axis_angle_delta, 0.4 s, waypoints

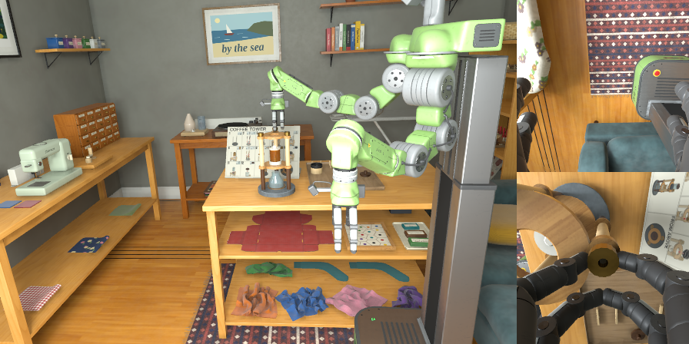R 579 -476 310, 0 -1 -100, 4 -100 1, 20, tips 19 -17 145, 18 19 146, -18 5 141, -18 -5 141. L 326 475 218, 1 0 -100, 0 -100 0, 126, tips 18 74 147, 18 -74 147, -18 -74 147, -18 74 147. Base. Camera 394 1386 685, 15 -94 -31, -99 -14 -5

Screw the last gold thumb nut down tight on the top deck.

right position: 0.0 0.0 0.1; rotation: -0.08 -0.83 0.56 0.2; gripper: 2.2; thumb: 0.0 -0.1 0.0; index: 0.0 0.1 0.0; middle: 0.0 0.1 0.0; ring: 0.0 -0.1 0.0
left position: 0.0 0.0 0.0
base: 0.0 0.0 0.0
